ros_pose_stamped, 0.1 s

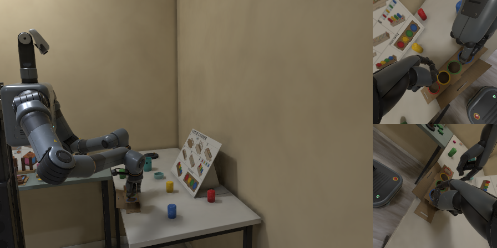R 435 -174 49, 0 -15 -99, 11 98 -15, 0, tips 35 78 94, 30 111 120, 6 41 65, -13 37 59. L 443 -13 88, -33 9 -94, -91 26 34, 0, tips 35 -77 95, 29 -110 120, 6 -41 65, -13 -38 59. Base. Camera 233 -1392 622, 35 92 -18, 93 -36 -1
right_pose: {position: {x: 0.4348, y: -0.1742, z: 0.0490}, orientation: {x: 0.055, y: 0.996, z: -0.074, w: 0.002}}
right_gripper: {position: 0.0000}
right_thumb: {thumb_x: 0.0350, thumb_y: 0.0776, thumb_z: 0.0945}
right_index: {index_x: 0.0296, index_y: 0.1109, index_z: 0.1200}
right_middle: {middle_x: 0.0056, middle_y: 0.0407, middle_z: 0.0646}
right_ring: {ring_x: -0.0130, ring_y: 0.0375, ring_z: 0.0594}
left_pose: {position: {x: 0.4435, y: -0.0130, z: 0.0883}, orientation: {x: 0.594, y: -0.786, z: -0.137, w: 0.103}}
left_gripper: {position: 0.0000}
left_thumb: {thumb_x: 0.0349, thumb_y: -0.0769, thumb_z: 0.0946}
left_index: {index_x: 0.0295, index_y: -0.1096, index_z: 0.1204}
left_middle: {middle_x: 0.0056, middle_y: -0.0407, middle_z: 0.0649}
left_ring: {ring_x: -0.0130, ring_y: -0.0375, ring_z: 0.0592}
base: {forward: 0.0000, left: 0.0000, turn_left: 0.000}

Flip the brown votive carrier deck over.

right_pose: {position: {x: 0.4351, y: -0.1744, z: 0.0482}, orientation: {x: 0.055, y: 0.996, z: -0.076, w: 0.002}}
right_thumb: {thumb_x: 0.0352, thumb_y: 0.0771, thumb_z: 0.0939}
right_index: {index_x: 0.0296, index_y: 0.1089, index_z: 0.1210}
right_middle: {middle_x: 0.0056, middle_y: 0.0407, middle_z: 0.0645}
right_ring: {ring_x: -0.0128, ring_y: 0.0375, ring_z: 0.0593}
left_pose: {position: {x: 0.4662, y: -0.0095, z: 0.0943}, orientation: {x: 0.623, y: -0.748, z: -0.177, w: 0.145}}
left_index: {index_x: 0.0297, index_y: -0.1096, index_z: 0.1204}
left_middle: {middle_x: 0.0056, middle_y: -0.0403, middle_z: 0.0651}
left_ring: {ring_x: -0.0128, ring_y: -0.0375, ring_z: 0.0591}
base: {forward: 0.0001, left: 0.0000, turn_left: -0.001}
